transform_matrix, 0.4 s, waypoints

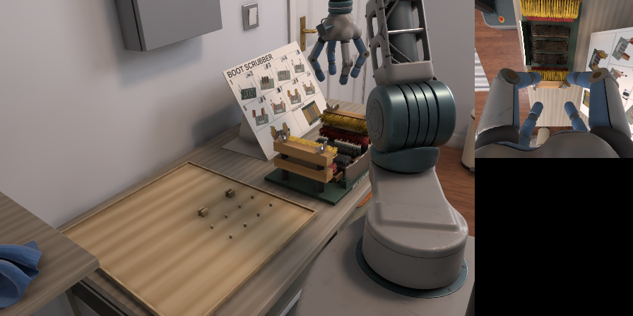R 413 -478 259, 0 0 -100, 69 -72 0, 69, tips 0 -44 158, 45 0 157, 0 44 158, -45 0 157. Base. Camera -45 499 584, 58 -67 -47, -78 -62 -8
matrix: 0.719 0.695 -0.002 0.413 0.695 -0.719 -0.003 -0.478 -0.004 0.001 -1.000 0.259; gripper: 0.069; thumb: 0.000 -0.044 0.158; index: 0.045 0.000 0.157; middle: 0.000 0.044 0.158; ring: -0.045 0.000 0.157
base: 0.000 0.000 0.000

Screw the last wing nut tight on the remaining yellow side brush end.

done
